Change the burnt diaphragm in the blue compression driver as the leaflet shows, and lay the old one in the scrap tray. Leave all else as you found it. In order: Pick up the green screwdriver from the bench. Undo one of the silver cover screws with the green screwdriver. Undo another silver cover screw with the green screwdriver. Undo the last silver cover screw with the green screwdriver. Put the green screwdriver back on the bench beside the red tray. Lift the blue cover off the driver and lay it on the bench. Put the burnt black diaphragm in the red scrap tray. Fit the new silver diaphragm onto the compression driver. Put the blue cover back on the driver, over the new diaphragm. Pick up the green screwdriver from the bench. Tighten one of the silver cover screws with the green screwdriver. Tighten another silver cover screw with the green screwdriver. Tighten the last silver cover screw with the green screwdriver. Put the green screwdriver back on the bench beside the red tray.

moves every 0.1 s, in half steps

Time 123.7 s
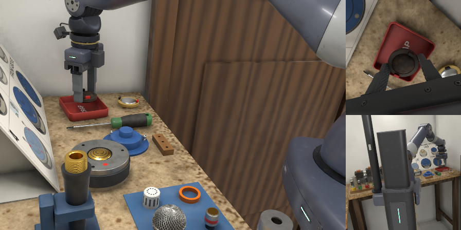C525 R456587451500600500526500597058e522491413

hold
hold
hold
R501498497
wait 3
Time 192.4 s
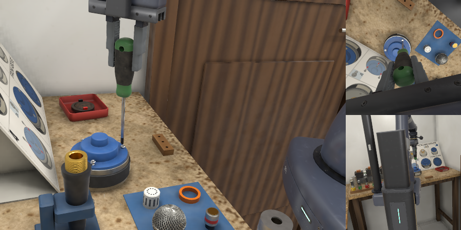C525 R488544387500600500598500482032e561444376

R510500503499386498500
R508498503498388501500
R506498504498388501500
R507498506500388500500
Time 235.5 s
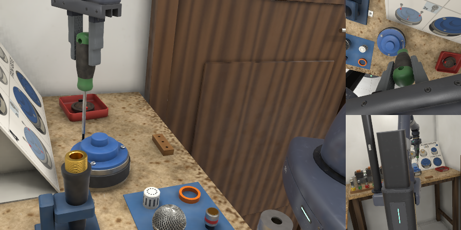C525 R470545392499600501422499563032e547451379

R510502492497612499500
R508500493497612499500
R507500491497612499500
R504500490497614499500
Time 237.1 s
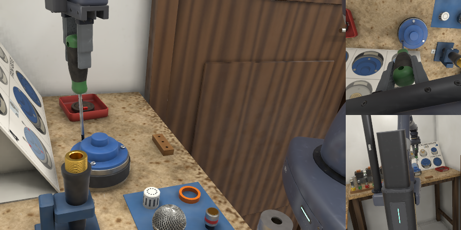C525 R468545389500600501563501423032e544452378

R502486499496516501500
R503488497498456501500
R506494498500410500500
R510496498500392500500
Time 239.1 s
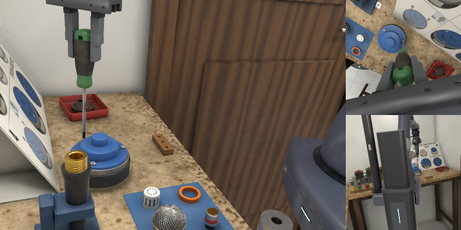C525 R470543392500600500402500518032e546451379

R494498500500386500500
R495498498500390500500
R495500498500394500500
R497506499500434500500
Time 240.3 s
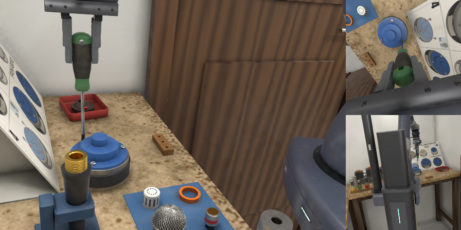C525 R469545392499600500402499482032e545452379

R509502501500612500500
R510502498500614500500
R510502498498614501500
R509502496498614501500
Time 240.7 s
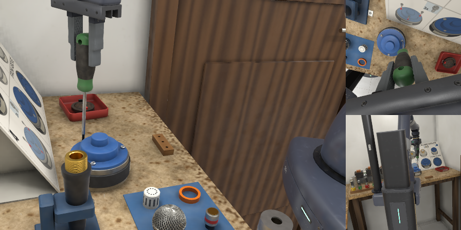C525 R471545392499600501421499561032e546451379

R509502494497614499500
R508502493497616499500
R505502491498614501500
R504502490498614501500
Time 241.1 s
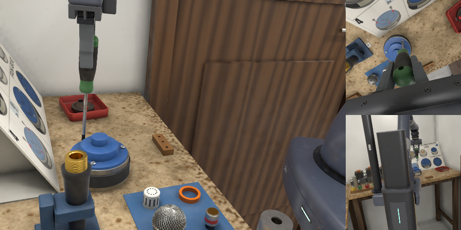C525 R472545390499600501496499600032e547450378

R503502490497614499500
R499502492496614500500
R499502492496612501500
R497502493498614501500
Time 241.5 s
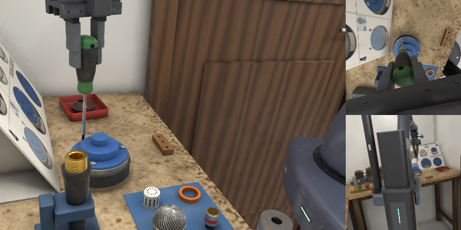C525 R471545389500600502572499569032e547451378

R495502493496612501500
R494502496496614501500
R494502496498614501500
R493502499499612503500
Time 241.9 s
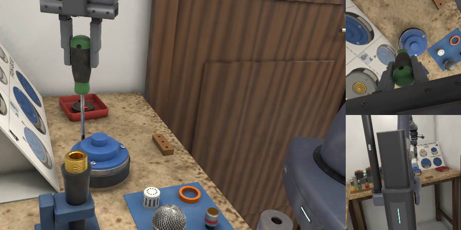C525 R469545388500600501599500490032e546451378

R494502500499612503500
R494502502497614503500
R494500502499604503500
R496494501498564501500
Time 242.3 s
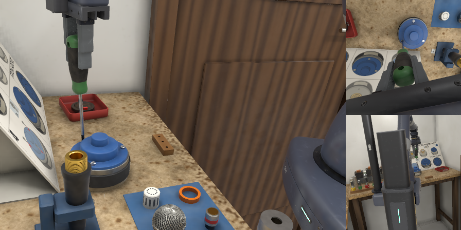C525 R468545388500600501563501423032e545452378

R500486500498516501500
R504486499498456501500
R507494497498410501500
R509498496500390500500
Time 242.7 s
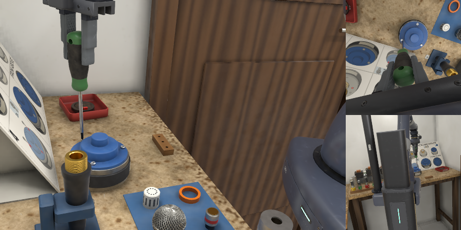C525 R469543388500600500589500455032e545451378

R510498498500390500500
R511498500500386500500
R510498503500390500500
R509498505499388498500
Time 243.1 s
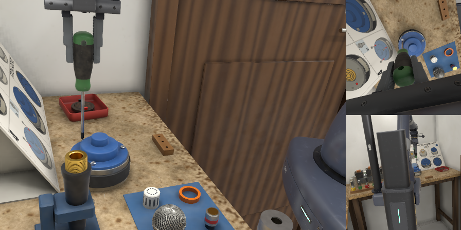C525 R471543388500600500593500537032e547450378

R507500506499386498500
R507500508500386500500
R507498508500388500500
R504498509500388500500
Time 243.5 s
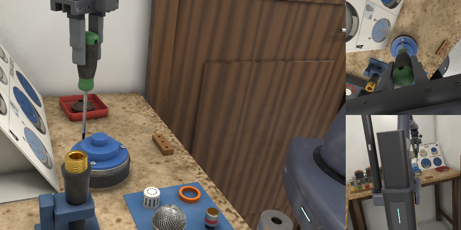C525 R472543389500600500532500595032e548450378

R501498508500390500500
R501498508500388500500
R499498509500386500500
R497498508500388500500
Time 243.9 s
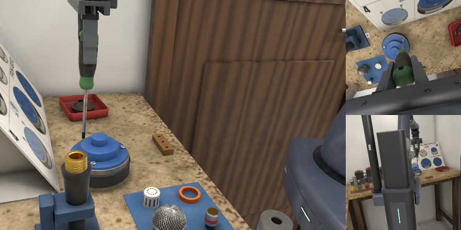C525 R471543391500600500450500586032e548450379

R496498506500386500500
R495498504500388500500
R494498502500388500500
R494498502500390500500
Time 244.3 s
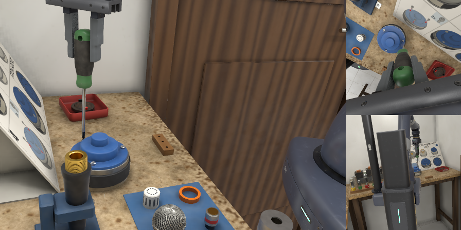C525 R470543392500600500402500518032e546451379

R494498500500386500500
R495500498500388500500
R495500498500396500500
R497506499500438500500
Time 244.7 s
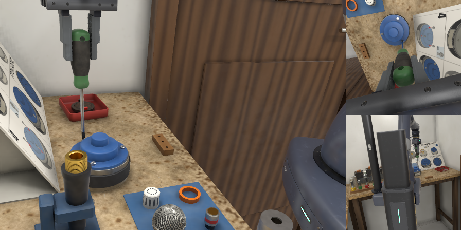C525 R468543392500600500417500444032e545452379

R500512500500478500500
R502508499
hold
hold
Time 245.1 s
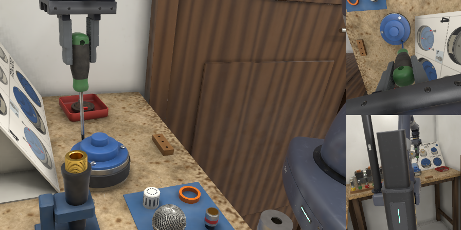C525 R468545392500600500420500440032e544452379

hold
R505502502500548500500
R508502503500596500500
R510502503500612500500
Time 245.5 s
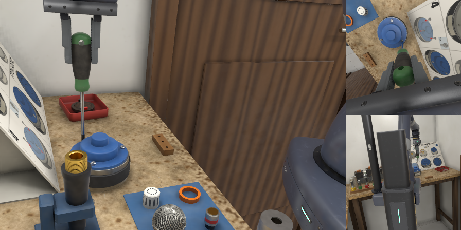C525 R469545392500600500402500481032e545452379

R512502502500612500500
R511502500498614501500
R510502498498614501500
R509502496500614500500
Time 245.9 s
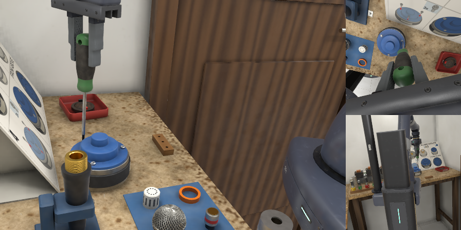C525 R471545392499600501422499562032e546451379

R509502494498612501500
R506502493498612501500
R505502491497614499500
R503502490497616499500
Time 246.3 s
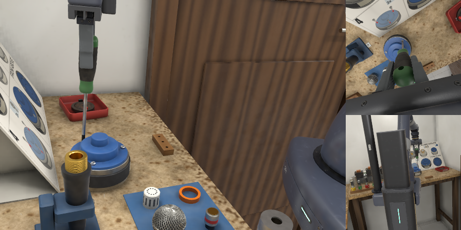C525 R471545390500600501495499600032e547451378

R503502490498614501500
R501502491498614501500
R499502492496612501500
R497502493496612501500
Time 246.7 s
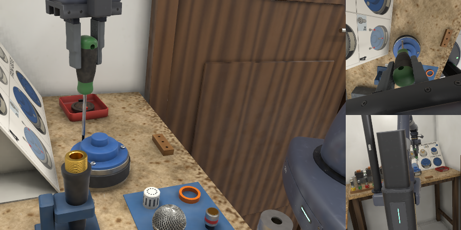C525 R471545389500600501573499569032e547451378

R495502493496614501500
R494502496496612501500
R492502497498614501500
R493502499499614503500
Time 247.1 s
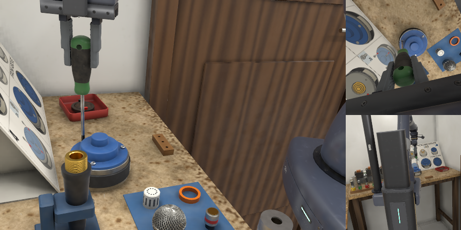C525 R469545388500600501600500490032e545451378

R494502500499614503500
R494502502499614503500
R494500502499606503500
R496494501499568503500
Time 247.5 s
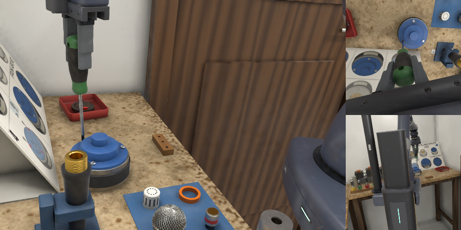C525 R468545388500600501564501423032e544452378

R498488501498516501500
R504488499498458501500
R507494497498412501500
R509496496500390500500
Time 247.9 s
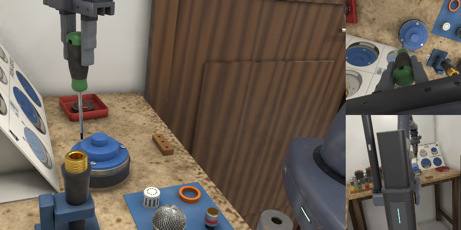C525 R469543388500600500589500455032e545451378

R510498498500386500500
R509498501499388498500
R510498503499388498500
R509498505500388500500
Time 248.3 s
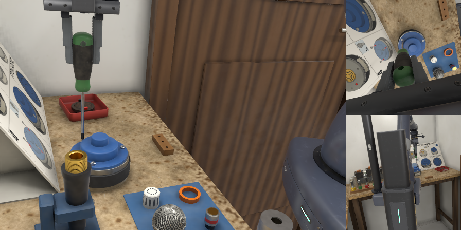C525 R470543388500600500593500538032e547451378

R509498505500388500500
R507498508500388500500
R506498509500386500500
R506498509500388500500
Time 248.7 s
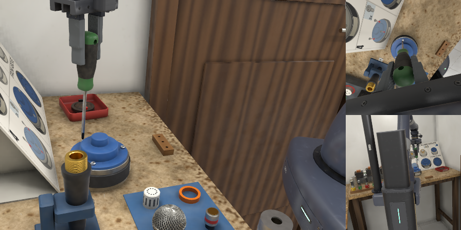C525 R471543390500600500532500595032e548450378

R503500507500390500500
R501500508500386500500
R499498509500386500500
R497498508500390500500
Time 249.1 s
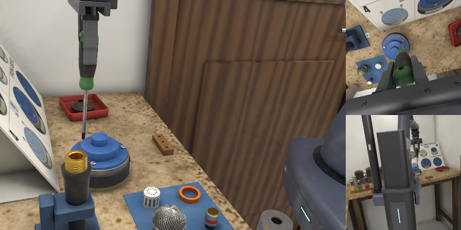C525 R471543391499600500450500587032e548450379

R496498506502386499500
R495498504502386499500
R494498502500388500500
R493498503500388500500
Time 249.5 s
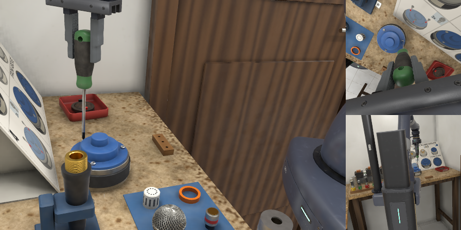C525 R470543392500600500402500518032e546451379

R494498500500390500500
R495498498500390500500
R495500498500394500500
R497506499500434500500
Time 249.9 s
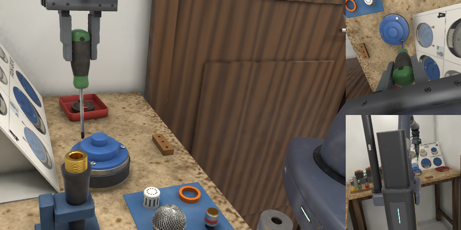C525 R468544392500600500417500444032e545452379

R502512499500476500500
R502508499
hold
hold
